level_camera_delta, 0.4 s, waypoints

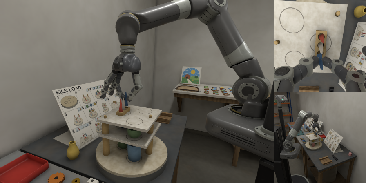R -42 177 622, -2 100 1, -92 -3 39, 3, tips 0 -14 176, 30 95 176, 0 12 178, -30 94 177. Base. Camera 441, 0 24 97, 100 -2 0

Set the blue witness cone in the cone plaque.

R500501500500500501497t500506497i500500500m500490496r500500500 B500500500
